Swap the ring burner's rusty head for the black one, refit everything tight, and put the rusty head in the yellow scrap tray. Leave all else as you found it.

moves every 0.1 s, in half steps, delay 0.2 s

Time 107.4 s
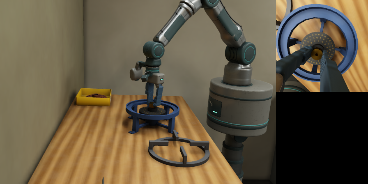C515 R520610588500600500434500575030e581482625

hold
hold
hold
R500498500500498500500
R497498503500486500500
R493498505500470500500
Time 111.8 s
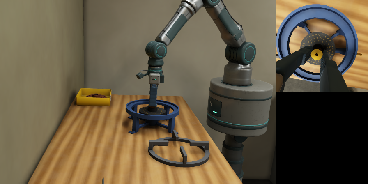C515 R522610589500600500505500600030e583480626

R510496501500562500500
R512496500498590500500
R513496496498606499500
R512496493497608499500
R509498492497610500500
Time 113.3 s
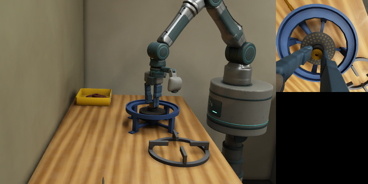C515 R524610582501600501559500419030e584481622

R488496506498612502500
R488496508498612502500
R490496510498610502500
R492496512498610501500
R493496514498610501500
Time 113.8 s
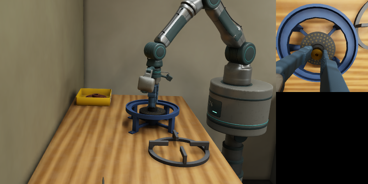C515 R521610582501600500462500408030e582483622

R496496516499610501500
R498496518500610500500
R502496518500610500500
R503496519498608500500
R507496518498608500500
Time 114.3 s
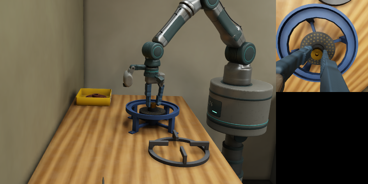C515 R518610585500600500401500484030e581483623

R508496516500602500500
R508496512500574500500
R506496508500544500500
R505496506500522500500
hold
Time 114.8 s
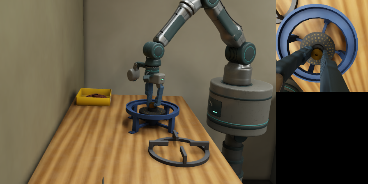C515 R519610588500600500427500568030e581482625

R502496504
hold
R502496504500498500516
hold
hold
hold
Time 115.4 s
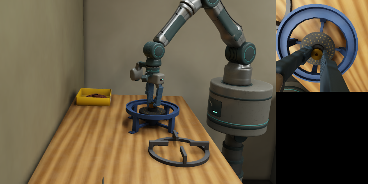C515 R520610588500600500434500575030e582482625

R501498501
hold
R501498501500498500500
R496498504500486500500
R493498505500470500500
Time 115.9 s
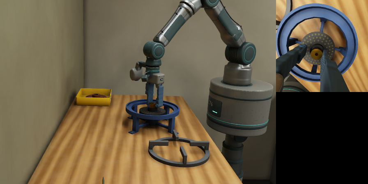C515 R520610588500600500433500574046e581482625

R490496499500438500500
R492496491500410500500
R494498485500394500500
R499498483500390500500
R503496483500390502500
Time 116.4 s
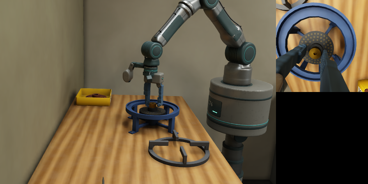C515 R517610587500600500405500531046e580483625

R508496484500390502500
R511498486500390500500
R512498488500390500500
R514498490500390500500
R519496493500390500500
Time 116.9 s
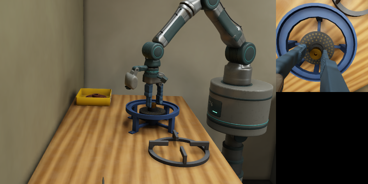C515 R519610582500600500425500434046e581484622

R521496496500390500500
R519496500500390500500
R519498505500390500500
R519498509500390500500
R518496511500390500500
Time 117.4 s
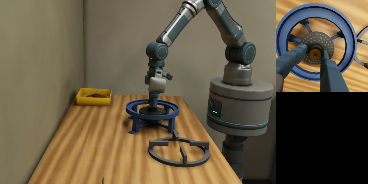C515 R523610580500600500517500401046e583483621

R516496513502390501500
R512498517503390500500
R511498520502390499500
R505498522500390500500
R502498522500390500500
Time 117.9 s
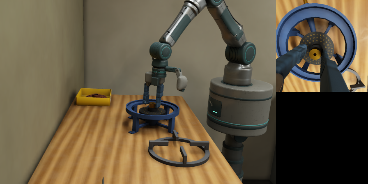C515 R527610584500600500593500463046e585480622

R497498520502392500500
R496496518502398500500
R495496513502424501500
R497496510500454500460
R496498502500480500460
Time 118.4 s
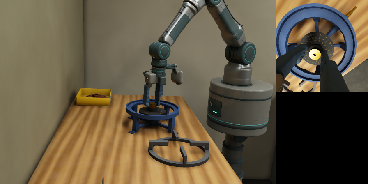C515 R526610588500600500583500556046e585479625

R494498498500494500460
R497498497500500500460
R503496503500500500469
hold
hold
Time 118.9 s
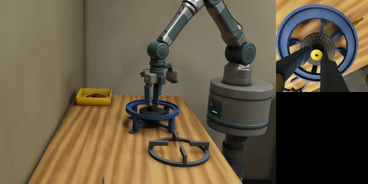C515 R525610588501600500574499567030e584480625

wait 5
R504498501499514501500
R506498500499532501500
R507498495499564502500
R509498491499592502500
R506498489497606501500
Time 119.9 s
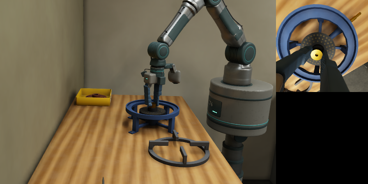C515 R525610587500600500584499554030e584480625

R503498489498608501500
R499498488498610500500
R497498488498610500500
R493498492496610501500
R492498493497610502500
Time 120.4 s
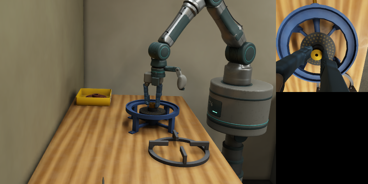C515 R526610584500600501592500460030e584480623

R489496496498610501500
R487496498499610502500
R487496500497612501500
R486496505498612501500
R486496508498610502500
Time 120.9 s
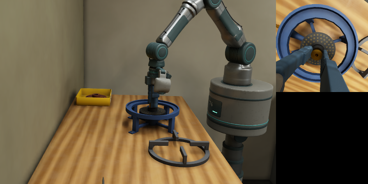C515 R523610581501600501514501401030e583482622

R488496510498610502500
R490496513498610501500
R491496515498610501500
R493496518499610501500
R497496519499610502500
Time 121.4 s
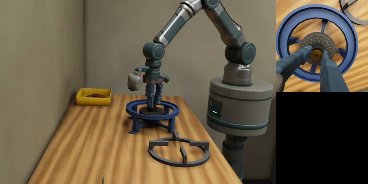C515 R519610583501600500422500437030e581484622

R501496520500610500500
R503496521500610500500
R507496520500608500500
R509496518500602500500
R509496514500576500500
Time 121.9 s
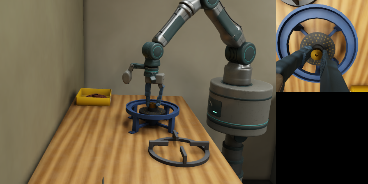C515 R519610586500600500406500533030e581483624

R507496510500546500500
R505496509500520500500
hold
R503496505500500500500
hold
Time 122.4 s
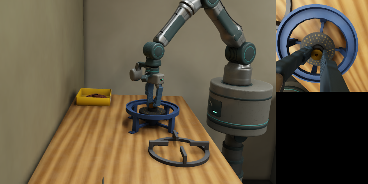C515 R520610588500600500433500575030e581482625

hold
R503496505500498500516
hold
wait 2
R501498501500496500500
R497498503500486500500
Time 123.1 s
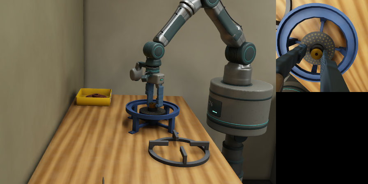C515 R520610588500600500434500575046e581482625

R492498503500470500500
R490498499500438500500
R492498491500410500500
R495496486500396500500
R499498483500390500500
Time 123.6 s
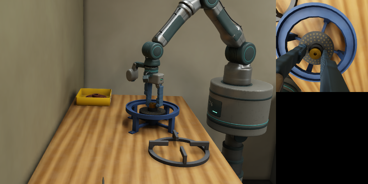C515 R518610588500600500417500556046e580483625

R502496481500390502500
R506496484500390502500
R511496486500390500500
R512498488500390500500
R515498489500390500500
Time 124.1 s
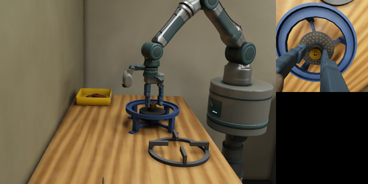C515 R518610583500600501408500461046e580484622

R519498493500390500500
R520496497500390500500
R520496501500390500500
R521498505500390500500
R519498509500390500500
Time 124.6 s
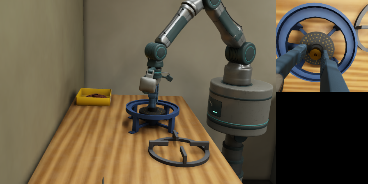C515 R522610580500600500486500401046e582483621

R518496511500390500500
R515496514503390499500
R512498517503390500500
R511498520502390499500
R507498521500390500500
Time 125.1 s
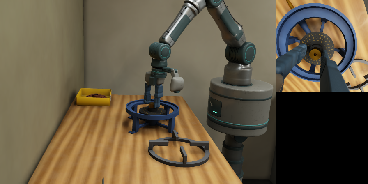C515 R526610582500600500577500436046e585481622

R502496522500390500500
R498498520502390500500
R494498517502398500500
R495498513500424500500
R497496510500454500460
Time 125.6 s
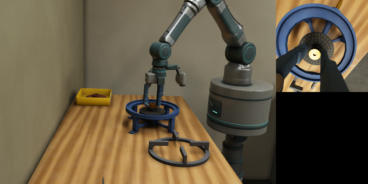C515 R527610587500600500594500533046e585479624

R496496502502480501460
R494498498502494501460
R496498496500500500465
hold
hold
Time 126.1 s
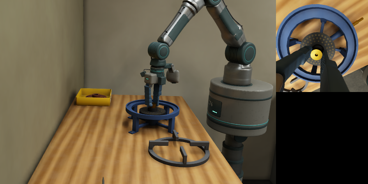C515 R525610588500600501574500567030e584480625

hold
hold
R504498501499512501500
R506498500499530501500
R507498495497558500500
R508498493497584500500
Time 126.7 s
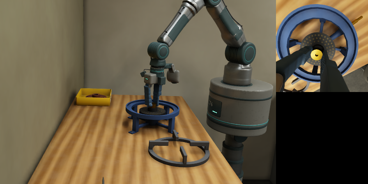C515 R525610588500600501578499562030e584480625

R506498489497598501500
R504498489497602501500
R500498488498604502500
R497498490498602502500
R496498491496602501500
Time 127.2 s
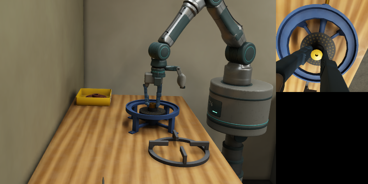C515 R526610585500600501599500485030e584480623

R492498493496604502500
R491498494498604501500
R490498496499602501500
R488498500499602502500
R487498501499604502500
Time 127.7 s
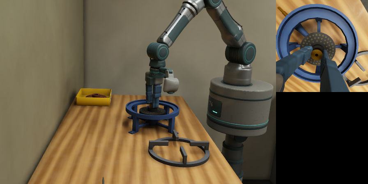C515 R524610582501600501545500411030e583482622

R487498506498604502500
R488496508498602502500
R488496511498602502500
R490496513498602501500
R493496514498600501500
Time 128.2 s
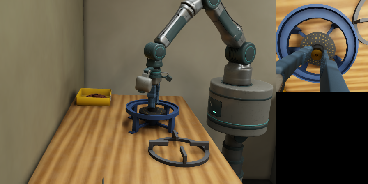C515 R521610582501600500453500412030e582483622

R496496516500594500500
R497496515500584500500
R499496515500574500500
R500496515500562500500
R502498513500552500500
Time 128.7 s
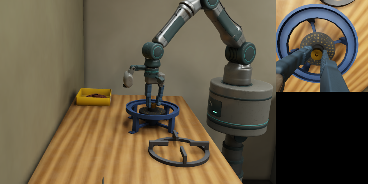C515 R519610584500600500403500477030e581484623

R503498510502540500500
R504498508500528500500
R504498504500516500500
R504498504
hold
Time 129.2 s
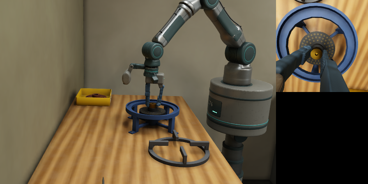C515 R518610586500600500401500512032e581483624

hold
R504498503500504500514
hold
hold
hold
R502494502
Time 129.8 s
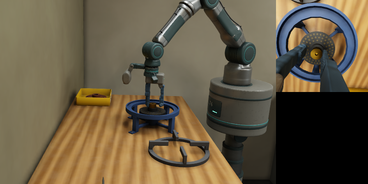C515 R518610586499600500401499514046e581483624

R498486502
R498468502
R500448500
R506444485500498500500
R513458462500496500500
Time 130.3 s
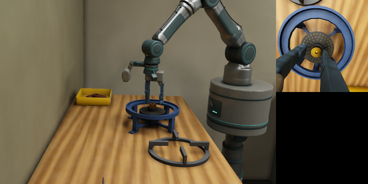C515 R518606586500600500401500514046e582482625

R521478436500492500500
R529492413500490500500
R535504397500490500493
R536518392500490500500
R536526393500490500500
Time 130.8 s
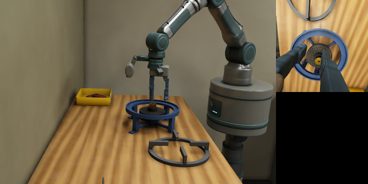C515 R522599570499600500400499508046e586481620

R536532396498490498500
R536532396498490498500
R536534395498492500500
R536534396498492502500
R535534400498492500500
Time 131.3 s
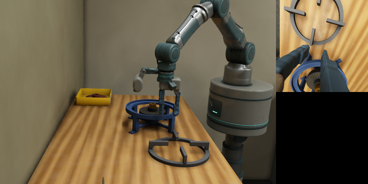C515 R531607541500600501400500499039e588493603

R530532415498494500500
R523530435
R516520459
R507510482498498500500
R502500494
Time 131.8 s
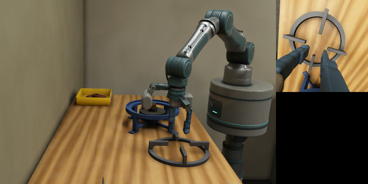C515 R539617518500600501400500494039e590510588

R502498500
hold
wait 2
R502506504
R504520504
R504538504
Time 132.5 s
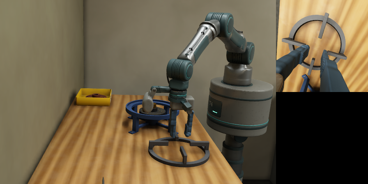C515 R539618516500600500400500494039e590513587

R502546502
R500540502
R502526502
R502510502
R502502502498500500517
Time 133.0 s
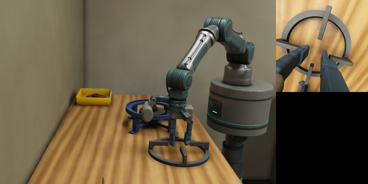C515 R540628517500600501400500494039e589518585

R500496504
R498496504
R502496502
R500496502
hold
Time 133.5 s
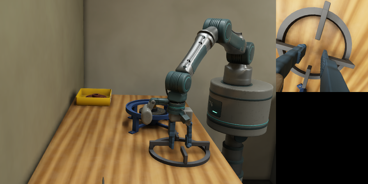C515 R539630517500600500400500494048e589519585

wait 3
R500488502
R500478502
R500450502
R502418504
R502398506
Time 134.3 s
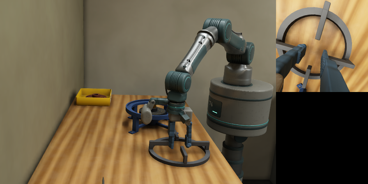C515 R539629516500600500400500494048e589519585

R499394514
R490396533500498500500
R482398559
R474410586
R469426602
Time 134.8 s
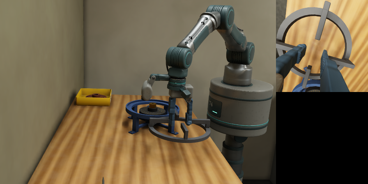C515 R537605521499600500400499492048e591505591

R466454608500498498500
R466476608
R467488610
R466490610
R466490610502502498500
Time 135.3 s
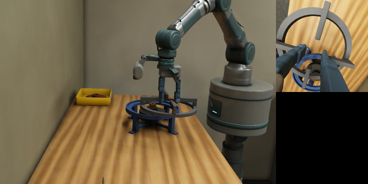C515 R528594547499600499400499491048e590487607

R466490610502504498500
R469488606
R471490596500504498500
R478498577
R486510553
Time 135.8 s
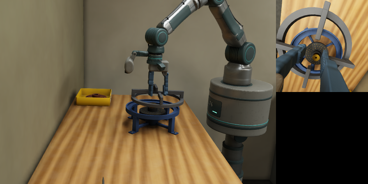C515 R519594575499600499400499492048e587479621

R494522528
R497526512502502498500
R502518504
R502502502
hold
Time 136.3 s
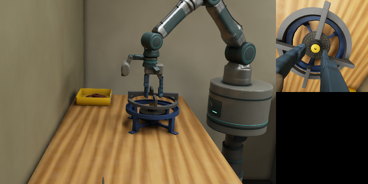C515 R516601585499600500400499494048e584479626

R502488504
hold
hold
hold
hold
R504492502
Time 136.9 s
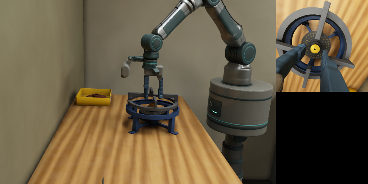C515 R516601585499600500400499494048e583480626

R504496502
R504504502
R502512502
R502516504
R502516504
R502508502
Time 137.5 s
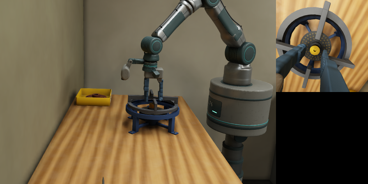C515 R516605585499600500400499494048e582481625

R504502502
R504498502
hold
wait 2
R502496502500500500490
hold
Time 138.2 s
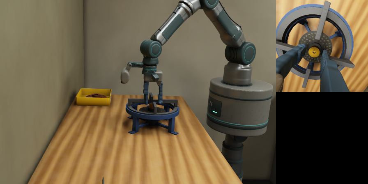C515 R516608585500600500400500494048e580483624

hold
hold
R502498504
R506492504
R508478502
R508454502
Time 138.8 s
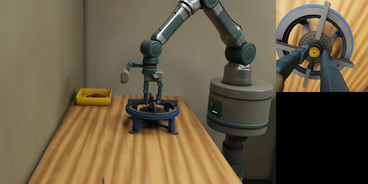C515 R516608585500600500400500494038e580483624

R504432502
R502416504
R502410502500500500540
R502414502500500498540
R502426502500500498540
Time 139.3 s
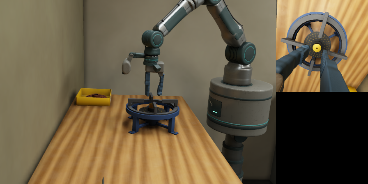C515 R517595585499600500400499494038e586477627

R502450504500500500540
R502472502500500500527
hold
hold
R502498502
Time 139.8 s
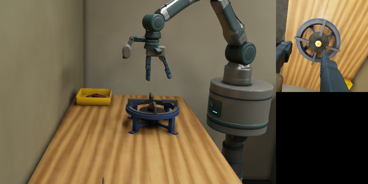C515 R517579585500600500400500494088e591472630

hold
hold
hold
hold
hold
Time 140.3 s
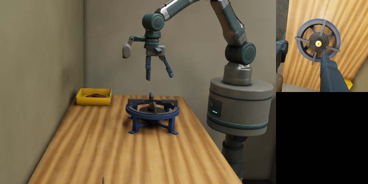C515 R517579585500600500400500494089e591472630

hold
hold
hold
hold
hold
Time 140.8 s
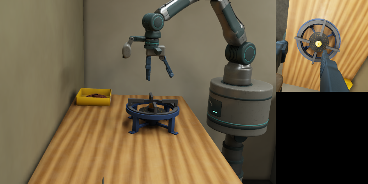C515 R517579585500600500400500494089e591472630

done
